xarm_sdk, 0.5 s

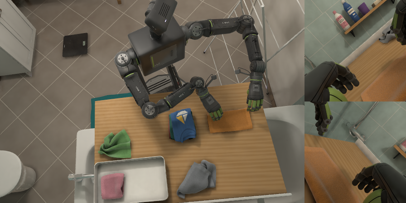R 484 134 927, 30 4 -95, 93 19 31, 56, tips 15 12 124, 21 82 126, 4 83 125, -12 83 121, -27 85 109. L 535 319 936, 37 -24 -90, -76 48 -44, 46, tips 15 -16 124, 21 -77 125, 4 -77 125, -13 -77 122, -28 -79 110. Base. Camera 805 -252 2248, -38 6 -92, 41 90 -11
right.set_servo_cartesian([484.0, 134.1, 926.6, 162.1, 1.1, 101.4])
right.set_gripper_position(496)
right.move_thumb(15.1, 11.5, 124.0)
right.move_index(20.9, 82.5, 125.5)
right.move_middle(3.9, 82.5, 125.1)
right.move_ring(-12.4, 82.6, 121.4)
right.move_little(-27.4, 84.6, 109.1)
left.set_servo_cartesian([534.7, 319.5, 936.4, -153.8, -0.1, -122.4])
left.set_gripper_position(403)
left.move_thumb(15.2, -16.5, 124.1)
left.move_index(21.2, -76.6, 125.3)
left.move_middle(3.8, -77.4, 124.8)
left.move_ring(-12.5, -77.1, 121.8)
left.move_little(-27.9, -79.2, 109.6)
base.move(0.0, 0.0, 0.0)

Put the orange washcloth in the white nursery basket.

right.set_servo_cartesian([503.0, 154.1, 931.3, 168.2, 1.0, 117.8])
right.move_thumb(14.9, 11.5, 124.0)
right.move_index(21.0, 82.4, 125.1)
right.move_middle(3.9, 82.6, 125.0)
right.move_ring(-12.6, 82.4, 121.8)
right.move_little(-27.6, 84.5, 108.9)
left.set_servo_cartesian([529.6, 325.0, 953.8, -155.2, 0.0, -123.9])
left.set_gripper_position(404)
left.move_thumb(15.2, -16.0, 124.2)
left.move_index(21.2, -77.3, 125.2)
left.move_middle(3.6, -78.1, 124.9)
left.move_ring(-12.9, -77.6, 122.0)
left.move_little(-27.9, -79.4, 109.6)
